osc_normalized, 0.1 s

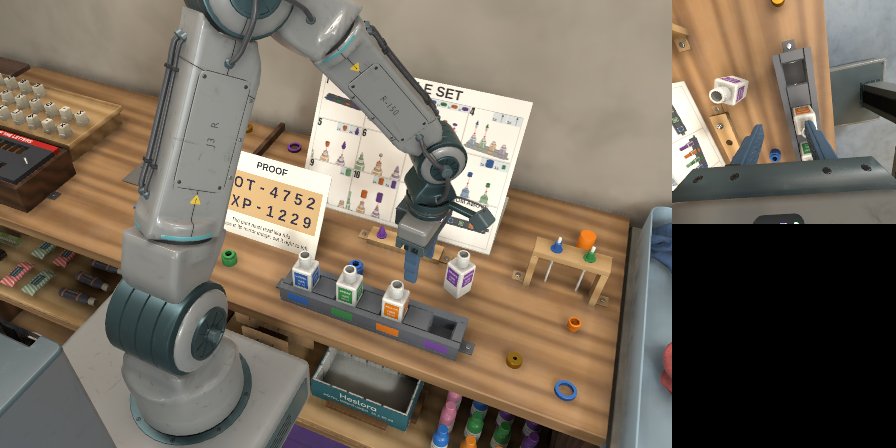R 403 -213 134, 1 1 -100, -99 11 0, 54. Base. Camera -251 -364 832, 66 31 -68, 42 -91 0

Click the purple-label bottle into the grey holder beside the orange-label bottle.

[0.120, -0.079, -0.013, -0.011, -0.005, -0.156, 0.02, 0.000, 0.000, 0.000]
